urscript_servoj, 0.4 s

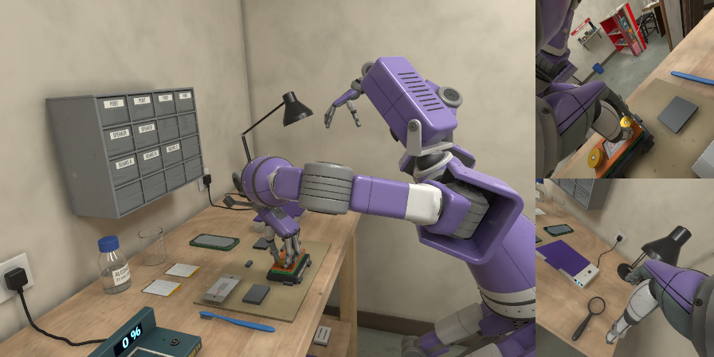R joints 64 126 -1 99 125 -78 6, 377 -423 313, 0 0 -100, 100 0 0, 96, tips 15 -12 123, 21 106 124, 4 106 125, -13 107 122. L joints 146 34 -115 85 124 -115 -156, 473 218 65, 0 0 -100, 92 -39 0, 18, tips 14 -29 124, 24 -62 125, 6 -63 125, -10 -43 56. Torso joints 315. Base. Camera 248 986 497, 30 -92 -26, -96 -29 -8
servoj([1.1245, 2.1948, -0.0202, 1.7212, 2.1742, -1.3578, 0.1126]) # right
rq_move(0) # right
set_thumb([0.015, -0.012, 0.123]) # right
set_index([0.021, 0.106, 0.124]) # right
set_middle([0.004, 0.106, 0.125]) # right
set_ring([-0.013, 0.107, 0.122]) # right
servoj([2.5569, 0.5987, -1.9990, 1.4808, 2.1654, -2.0113, -2.7228]) # left
rq_move(206) # left
set_thumb([0.014, -0.029, 0.124]) # left
set_index([0.024, -0.062, 0.125]) # left
set_middle([0.006, -0.063, 0.125]) # left
set_ring([-0.010, -0.043, 0.056]) # left
set_torso([0.315])
set_base([0.000, 0.000, 0.0000])

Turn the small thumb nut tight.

servoj([1.1279, 2.1936, -0.0220, 1.7222, 2.1741, -1.3584, 0.1127]) # right
servoj([2.5765, 0.6408, -2.0571, 1.4057, 2.3537, -1.9087, -2.4114]) # left
rq_move(189) # left
set_thumb([0.014, -0.026, 0.124]) # left
set_index([0.024, -0.067, 0.126]) # left
set_middle([0.006, -0.066, 0.125]) # left
set_base([0.000, 0.000, 0.0001])
